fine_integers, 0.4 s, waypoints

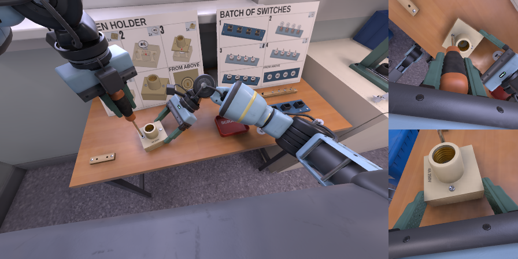R 493 71 27, -31 76 -57, 93 38 0, 86. L 467 135 181, 0 0 -100, 65 -76 0, 29. Camera 224 -9 427, 54 -7 -84, -13 -99 0
49251,7115,2686,-12640,-18761,-6584,8558,46742,13511,18058,29473,10799,-75,2891

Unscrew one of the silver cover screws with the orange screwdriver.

49265,7117,2696,-12634,-18771,-6591,7728,46623,13570,18604,31326,1394,32,27
